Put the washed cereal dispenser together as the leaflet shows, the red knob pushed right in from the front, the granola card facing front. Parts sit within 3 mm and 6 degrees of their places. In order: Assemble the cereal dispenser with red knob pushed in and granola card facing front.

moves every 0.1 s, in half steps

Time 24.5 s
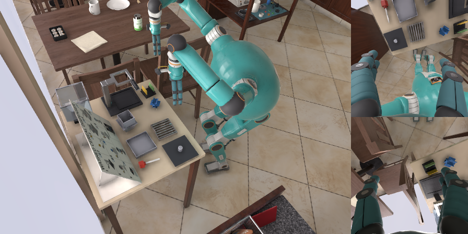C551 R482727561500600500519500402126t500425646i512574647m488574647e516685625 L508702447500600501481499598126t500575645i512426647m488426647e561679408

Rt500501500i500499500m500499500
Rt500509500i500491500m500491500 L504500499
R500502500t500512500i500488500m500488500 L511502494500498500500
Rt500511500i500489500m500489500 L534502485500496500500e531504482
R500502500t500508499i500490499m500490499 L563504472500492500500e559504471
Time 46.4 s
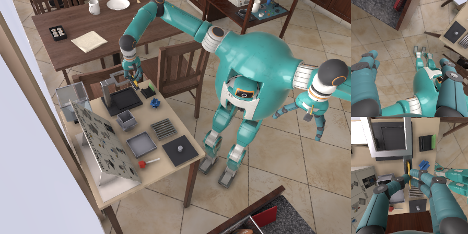C551 R458732495504599510585491551000t500493645i512509647m488509647e486668557 L611671379499600500415499553126t500575645i512426647m488426647e676648392

R500498500t500497500i500503500m500503500
R500496500t500496500i500504500m500504500
R500494500t500492500i500507500m500507500
R500490500t500492500
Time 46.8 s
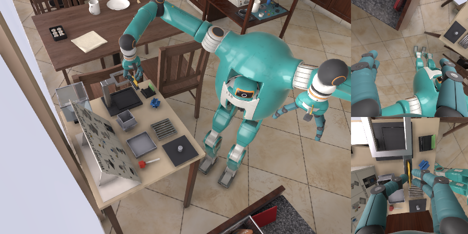C551 R458731495504599510585491551010t500487645i512514646m488514646e486668557 L611671379499600500415499553126t500575645i512426647m488426647e676648392

R500482500
R500466500
R501456496500502500500
R504470484501508501500
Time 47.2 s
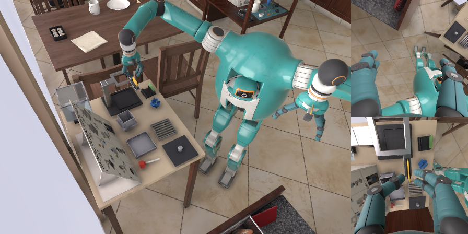C551 R458724495504599510586492550017t500482645i512517647m488517647e486667557 L611671379499600500415499553126t500575645i512426647m488426647e676648392

R508492466503516506500
R514510439503528508500
R522522413504540510500
R526530398506548514500e476498407
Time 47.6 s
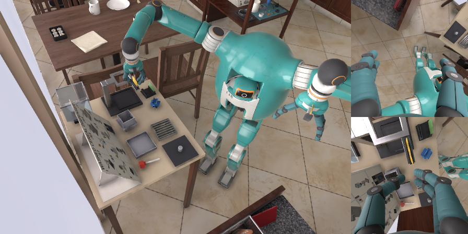C551 R462726480500599513596496528017t500482645i512517647m488517647e482667547 L611671379499600500415499553126t500575645i512426647m488426647e676648392

R526534395506550514500
R526540398503550517500
R525554405502552516500
R522566410500552517500
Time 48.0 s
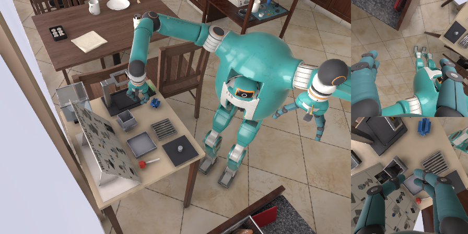C551 R467736459495598517599507490017t500482645i512517647m488517647e479669525 L611671379499600500415499553126t500575645i512426647m488426647e676648392

R521574415499550518500
R522578416498550520500
R522580416498552520500
R522580416498552520500
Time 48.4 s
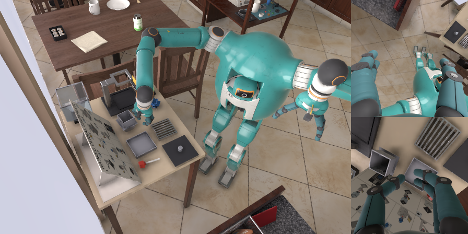C551 R472753441488597520587520455017t500482645i512517647m488517647e481677504 L611671379499600500415499553126t500575645i512426647m488426647e676648392

R522580416498552520500
R521576418499550518500
R521574420499548518500
R517562433499540516500
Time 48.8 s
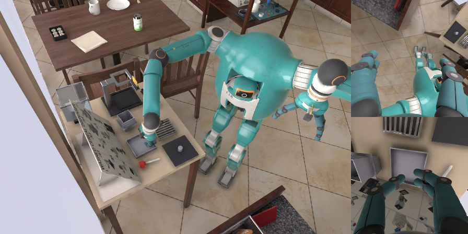C551 R476769423483595525562530427017t500482645i512517647m488517647e490689482 L611671379499600500415499553126t500575645i512426647m488426647e676648392

R512546450497530511500
R505526472497516509500
R503512489499506504500
hold
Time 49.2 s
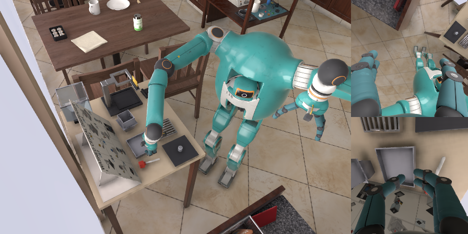C551 R477774418482595527552532421017t500482645i512517647m488517647e497695473 L611671379499600500415499553126t500575645i512426647m488426647e676648392

hold
R500500500
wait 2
R500510500
R499520501
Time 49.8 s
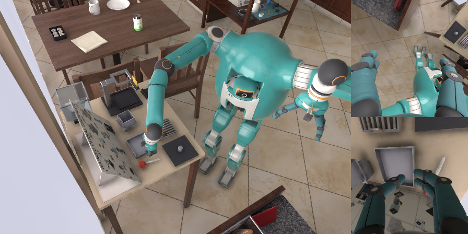C551 R477776418482595526552532421017t500482645i512517647m488517647e497695473 L611671379499600500415499553126t500575645i512426647m488426647e676648392

R499532501
R497538500
R499538501
R500532500t500503500i500496500m500496500
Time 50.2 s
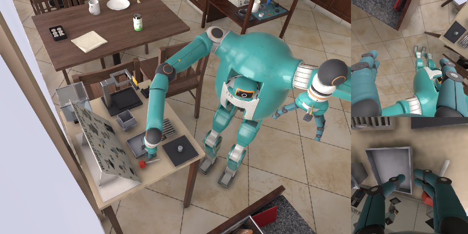C551 R477783418482595526552532421017t500482645i512517647m488517647e498700472 L611671379499600500415499553126t500575645i512426647m488426647e676648392

R500522500t500504500i500495500m500495500
R500516500i500495500m500495500
R497508500t500504501i500495500m500495500
R500504500t500504501i500495500m500495500
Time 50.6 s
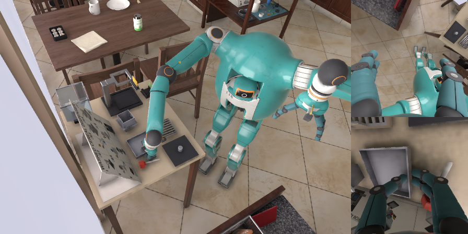C551 R477786418482595526552532421006t500487646i512511647m488511647e499703471 L611671379499600500415499553126t500575645i512426647m488426647e676648392

Rt500504500i500495500m500495500
Rt500506500i500495500m500495500
Rt500502499i500499499m500499499
Rt500505497i500497498m500497498
Rt500508496i500495497m500495497
Rt500507497
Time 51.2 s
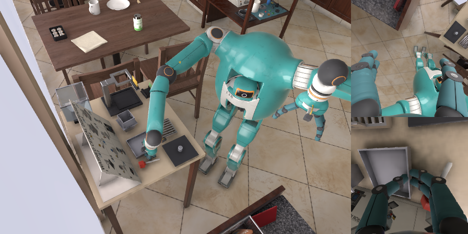C551 R477786418482595526552532421000t500490645i512508646m488508646e499703471 L611671379499600500415499553126t500575645i512426647m488426647e676648392

R500498500
R500490500504500501500
R500478500507500504500
R504460499510498507500
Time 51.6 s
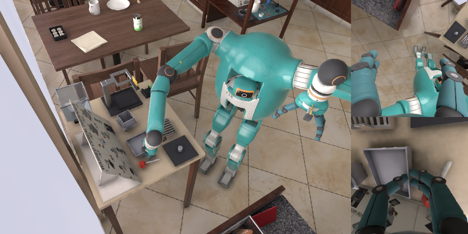C551 R477783418480593529551536422001t500490646i512508646m488508646e500702470 L611671379499600500415499553126t500575645i512426647m488426647e676648392

R507444501513494507500
R516426507509486503500
R521416512501478499500
R526402519497472494500e461414546
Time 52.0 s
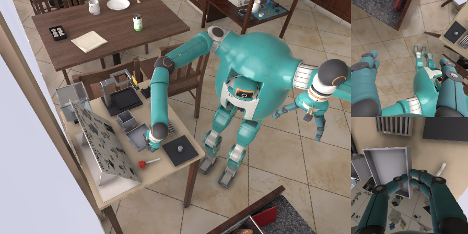C551 R480767420475592530560539430001t500490646i512508646m488508646e497691472 L611671379499600500415499553126t500575645i512426647m488426647e676648392

R529398525496468493500
R522408541497466494500
R514434561499466496500
R500462586500466497500
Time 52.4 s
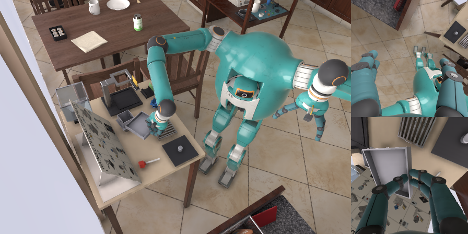C551 R484750430471594520577535447001t500490646i512508646m488508646e488675486 L612671378499600500415499553126t500575645i512426647m488426647e676648392

R489484606500464497500
R484496618499464499500
R484500621500466500500
R485500622500466500500
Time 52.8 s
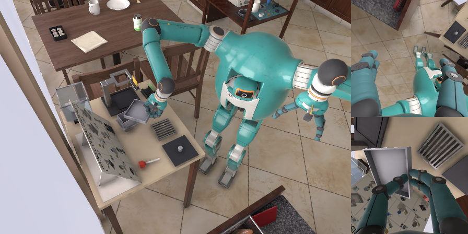C551 R481749455467594511588535468001t500490646i512508646m488508646e480670513 L611671379499600500415499553126t500575645i512426647m488426647e676648392

R485500622500464500500
R485500622500464500500
R484502623500464500500
R484502621500466500500
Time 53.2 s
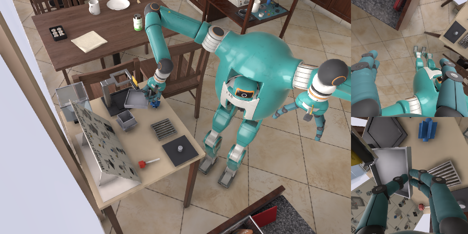C551 R478749481465594501594535493001t500490646i512508646m488508646e481669545 L611671379499600500415499553126t500575645i512426647m488426647e676648392

R483500622500466500500
R483504619500466500500
R480512614500464503500e595504638
R474534600500464506500e587506606
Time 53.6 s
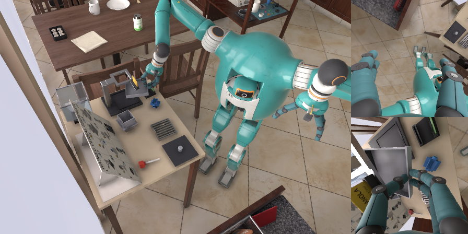C551 R474751505465593491592536517001t500490646i512508646m488508646e498669577 L611671379499600500415499553126t500575645i512426647m488426647e676648392

R468556586500466506500
R462574574500466506500
R459584566500466508500
R461576552500470508500
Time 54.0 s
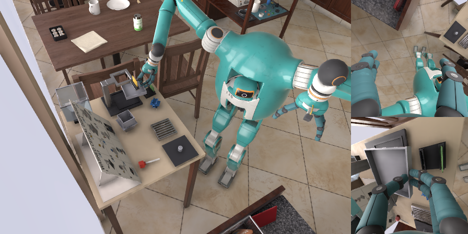C551 R465767520464591482583540539001t500490646i512508646m488508646e508668586 L611671379499600500415499553126t500575645i512426647m488426647e676648392

R464564537500476506500
R463542512500486503500
R462526494500494503500
R463514481
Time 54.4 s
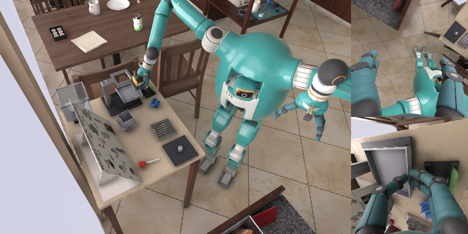C551 R457776522464591478578542546001t500490646i512508646m488508646e502669582 L611671379499600500415499553126t500575645i512426647m488426647e676648392

R464510479
R476504485
R487502493
R494500497
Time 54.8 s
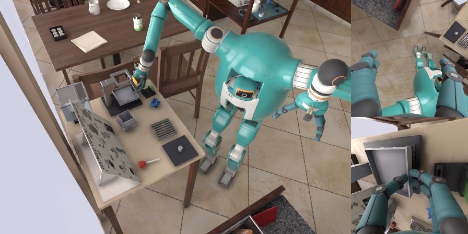C551 R453777519464591478578542546001t500490646i512508646m488508646e498670578 L611671379499600500415499553126t500575645i512426647m488426647e676648392

hold
hold
hold
hold
R500500500t500508497m500496499
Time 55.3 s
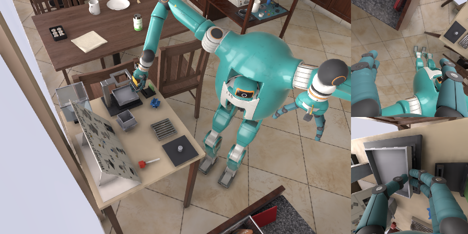C551 R453777519464591478578542546001t500490646i512508646m488508646e498670577 L611671379499600500415499553126t500575645i512426647m488426647e676648392

R500502500
R499506499501498499500
R497508497
R496510496503498500500
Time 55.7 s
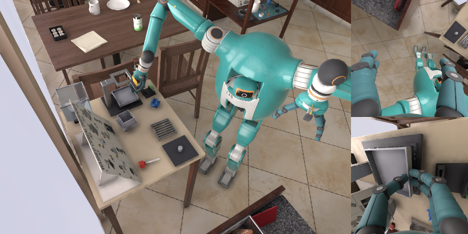C551 R452778518464591479578541547001t500490646i512508646m488508647e497670576 L611671379499600500415499553126t500575645i512426647m488426647e676648392

R496510499503500500500
R497508500503500500500
R500508500
R501506499
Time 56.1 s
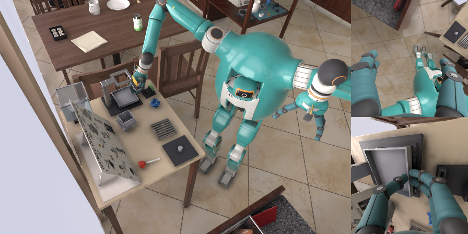C551 R452780518465591480578540548001t500490646i512508646m488508647e495671574 L611671379499600500415499553126t500575645i512426647m488426647e676648392

R500504497
R500504497
R499506499497500500500
R500506500496500501500
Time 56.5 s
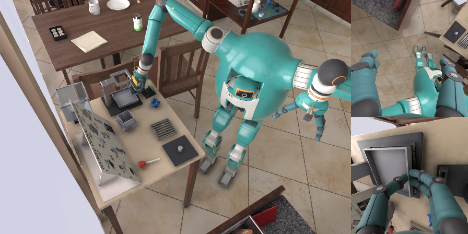C551 R452781518465591479578541547001t500490646i512508646m488508647e494671573 L611671379499600500415499553126t500575645i512426647m488426647e676648392

R501506501493500502500
R501506501
R500506503496500501500
hold
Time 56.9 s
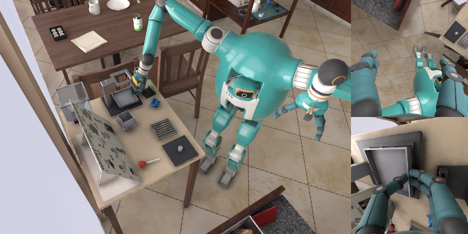C551 R452783518464590476578543546000t500490646i512508646m488507646e494671573 L612671379499600500415499553126t500575645i512426647m488426647e676648392

hold
Rt500508496i500496499
hold
hold
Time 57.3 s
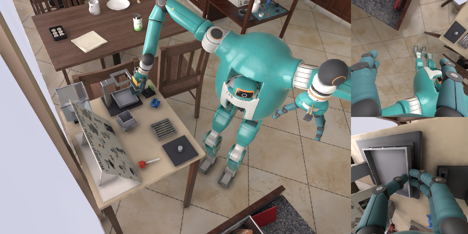C551 R452783518464590476578543546000t500490646i512507646m488507646e494671573 L611671379499600500415499553126t500575645i512426647m488426647e676648392

Rt500504498i500498499m500498499
R500498500t500500501i500500499m500499500
Rt500499500i500502500m500502500
R499496499t500498500i500503500m500503500
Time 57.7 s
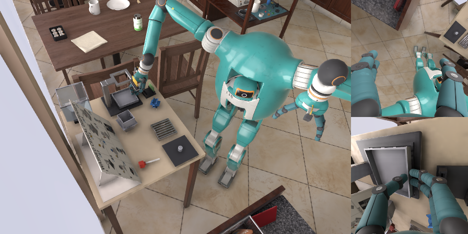C551 R452782518464590476578543546004t500488647i512509646m488509647e494671573 L611671379499600500415499553126t500575645i512426647m488426647e676648392

R499496499t500497499i500504500m500504500
R500496500t500494499i500507500m500507500
R500492500
R500488500t500497500
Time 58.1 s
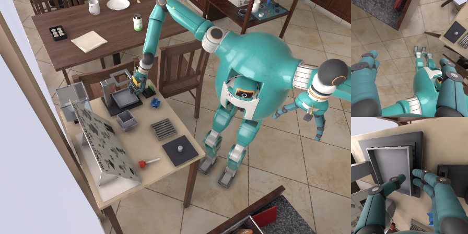C551 R452781518464590476577544546015t500483645i512515646m488515646e495671574 L611671379499600500415499553126t500575645i512426647m488426647e676648392

R501484501i500502501
R503480503m500502500
R507474501500498500500m500501500e516486512
R514470500503492500500
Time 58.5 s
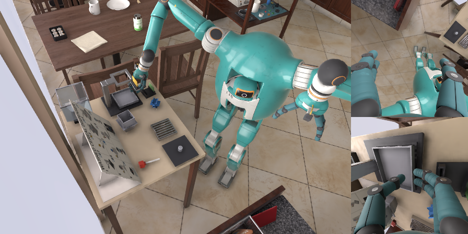C551 R453776518464590476577544547017t500482646i512517647m488517647e498669577 L611671379499600500415499553126t500575645i512426647m488426647e676648392

R525478491508478500500
R535484478514464500500
R549490466520448500500
R559488459523438500500
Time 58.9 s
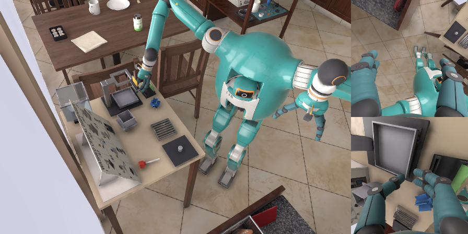C551 R462773513471593476558537572017t500482646i512516647m488517647e499667578 L611671379499600500415499553126t500575645i512426647m488426647e676648392

R564486456524434501500
R564486456524432501500
R564486456524432501500
R564486453525430499500
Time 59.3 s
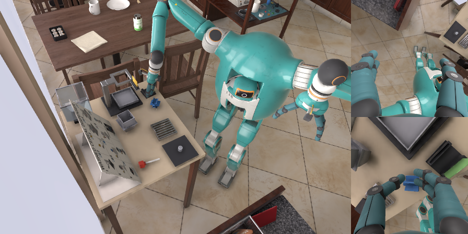C551 R476770504481596481514521597017t500482646i512516647m488517647e496668574 L611671379499600500415499553126t500575645i512426647m488426647e676648392

R564488445525424499500
R561490437521418498500
R551494424517414497500
R539498419514412494500
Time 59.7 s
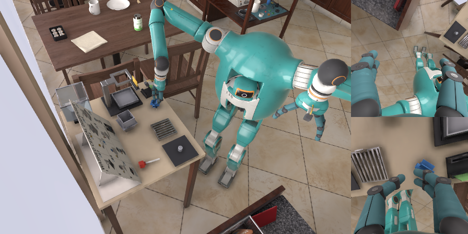C551 R489768490491599488455507589017t500482646i512516647m488517647e488672564 L612671379499600500415499553126t500575645i512426647m488426647e676648392

R528502416510416493500e457518417 Le500502500
R517504419505424491500
R511504419503428491500
R513508421503428489500
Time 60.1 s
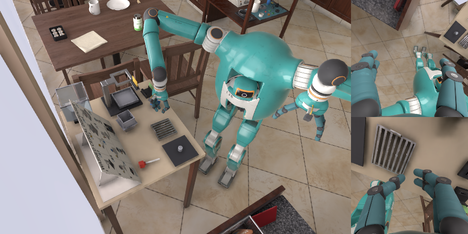C551 R493769473504599490414508551017t500482646i512516647m488517647e480676546 L611671379499600500415499553126t500575645i512426647m488426647e676648392

R513506421503428489500
R513506421503430491500
R513506421503430491500e491520405
R513506421503428491500
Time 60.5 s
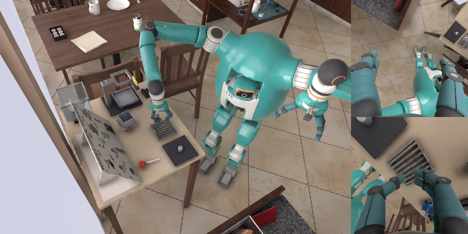C551 R496770456514599498401514502017t500482646i512516647m488517647e477681527 L611671379499600500415500553126t500575645i512426647m488426647e676648392

R513506421503428491500
R514504422503430491500
R513504432503438491500
R510504443501448493500
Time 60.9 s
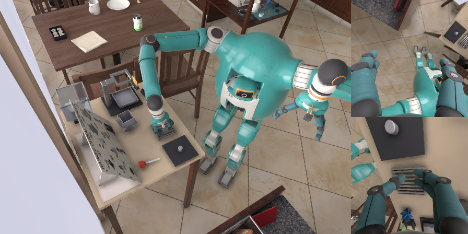C551 R499771441519598509413521456017t500482646i512516647m488517647e479687507 L611671379499600500415499553126t500575645i512426647m488426647e676648392

R506504462501466496500
R504502482500482497500
hold
hold
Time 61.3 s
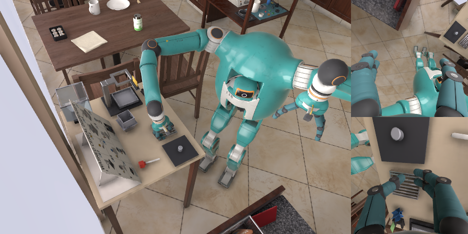C551 R499771437520597511419523445017t500482646i512516647m488517647e480689500 L611671379499600500415499553126t500575645i512426647m488426647e676648392

hold
hold
B501498496
B503491485
B505483473
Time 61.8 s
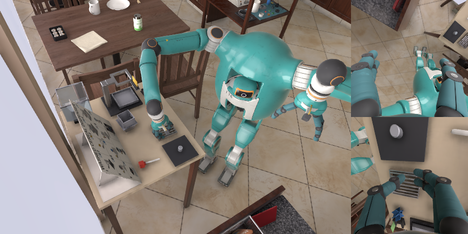C551 R497771439520597511418523447017t500482646i512516647m488517647e479689503 L609671379499600500416499554126t500575645i512426647m488426647e672648391

B506480468
B505483473
B503491485
R507496496
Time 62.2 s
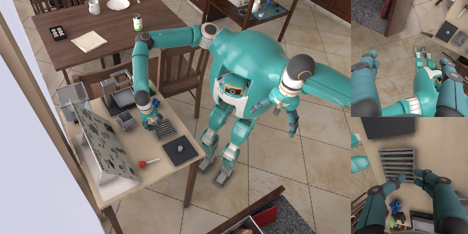C551 R485772451521597509415523453017t500482646i512516647m488517647e473689516 L591671383500600500421500561126t500575645i512426647m488426647e657648389

hold
hold
hold
hold
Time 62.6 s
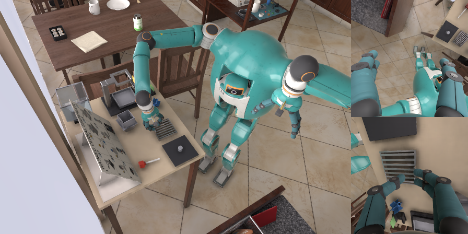C551 R486771450521597509415523453017t500482646i512516647m488517647e473689515 L593671382499600500420499561126t500575645i512426647m488426647e658648389

hold
hold
hold
hold
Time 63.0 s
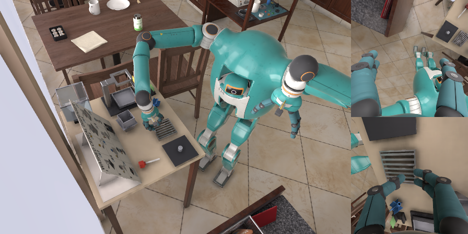C551 R486771450521597509415523453017t500482646i512516647m488517647e473689515 L593671382499600500420499561126t500575645i512426647m488426647e658648389

R499510501
R497520500501500501500
R496532501
R496538501503500500500
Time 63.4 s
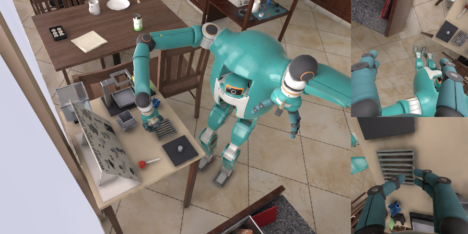C551 R485775450520597510414522453017t500482646i512516647m488517647e473691514 L592671382499600500420499561126t500575645i512426647m488426647e658648389

R496538501
R500532500t500505500i500495500m500496500
R500524500i500494500m500495500
R500516500t500506500i500494500m500495500
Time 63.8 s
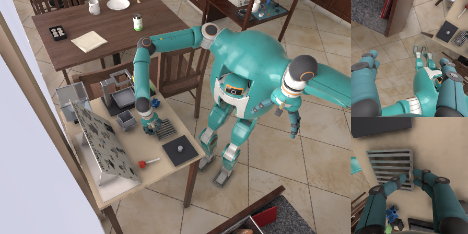C551 R485782450521597511414523454011t500486646i512513647m488514647e474696512 L592671382499600500420499561126t500575645i512426647m488426647e658648389

R500510500t500506500i500494500m500495500
Rt500505500i500494500m500495500
Rt500506500i500494500m500495500
Rt500500499i500499499m500495500
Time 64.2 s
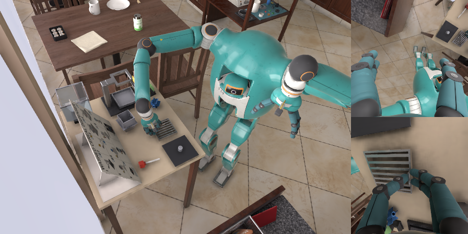C551 R485783450520597511414523454001t500490647i512509648m488509647e474696512 L592671382499600500420499561126t500575645i512426647m488426647e658648389

Rt500503498i500496498m500499499
Rt500507497i500494497m500497498
Rt500509497i500494498m500497498
Rm500496498
Rt500507497i500494498
R500494500503500497500i500493497
R497488500507500490500
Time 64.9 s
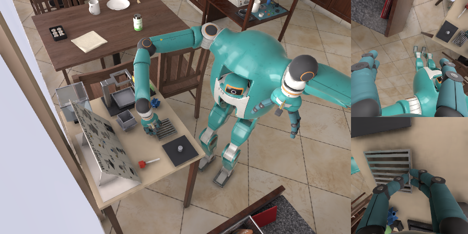C551 R485783451521597511415524454000t500491646i512508647m488509646e474696512 L592671382499600500420499561126t500575645i512426647m488426647e658648389

R497474500511502480500
R499464504514506474500
R500460517512520481500
R504460534510536496500i500495498
